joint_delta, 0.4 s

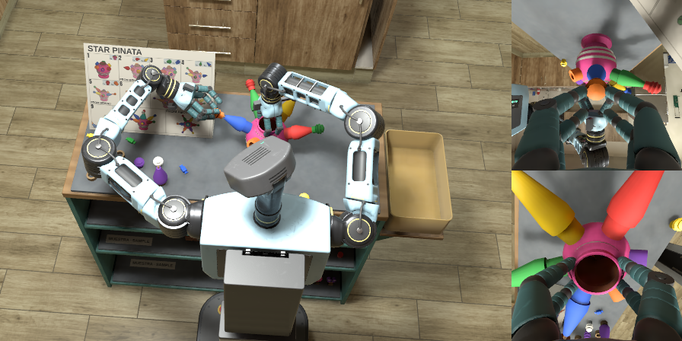R joints 121 7 -116 77 -55 79 40, 490 4 1031, 1 0 -100, -95 -33 -1, 53, tips 19 -34 130, 19 35 131, -19 35 131, -19 -34 130. L joints 98 61 -99 83 -24 73 6, 507 176 1069, -8 -89 -45, 100 -9 1, 22, tips 18 18 131, 19 -20 131, -19 -20 131, -19 18 131. Torso joints 674. Base. Camera -635 45 2566, 53 -1 -85, 5 -100 4

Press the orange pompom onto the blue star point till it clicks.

R498500498506499495502485t499513498i501483497m501483497r501520495 L499499500503499497501485t500498499i500505499m500501500r500499500 B500500500
